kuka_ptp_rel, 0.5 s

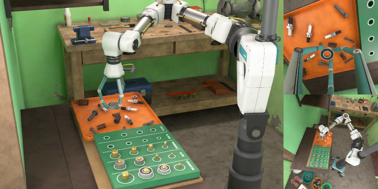R joints 109 41 -112 112 98 -76 5, 558 -157 90, 0 -1 -100, 46 89 0, 42, tips 0 -32 199, 13 8 196, -30 18 200. Torso joints 358. Base. Camera 401 1334 825, 3 -91 -41, -100 -3 -1

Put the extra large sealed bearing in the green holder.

PTP_REL {A1 -0.63, A2 -13.60, A3 3.28, A4 -2.10, A5 1.95, A6 0.22, A7 9.24}
GRIP(26.5)
SET_index({index_x -1.1, index_y 0.2, index_z -0.4})
SET_middle({middle_x -0.4, middle_y 0.4, middle_z -0.5})
